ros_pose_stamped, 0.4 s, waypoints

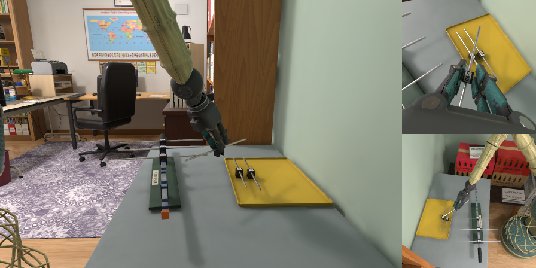R 774 -350 157, 57 14 -81, 23 -97 0, 23. Camera 310 -981 383, 52 82 -25, 85 -53 0
pose: {position: {x: 0.7740, y: -0.3499, z: 0.1574}, orientation: {x: -0.945, y: -0.112, z: -0.304, w: 0.036}}
gripper: {position: 0.0230}

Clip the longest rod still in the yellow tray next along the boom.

pose: {position: {x: 0.6540, y: -0.3170, z: 0.1552}, orientation: {x: -0.945, y: 0.129, z: -0.298, w: -0.043}}
gripper: {position: 0.0002}
